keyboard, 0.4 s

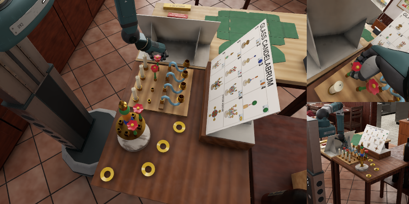R -9 687 683, -2 98 17, 99 0 11, 26, tips 15 25 125, 21 65 126, 4 67 125. Base. Camera 799, -4 86 52, 100 5 0

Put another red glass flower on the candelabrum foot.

> a1 r19 x15 thumb 0 1 0 middle 0 -1 0
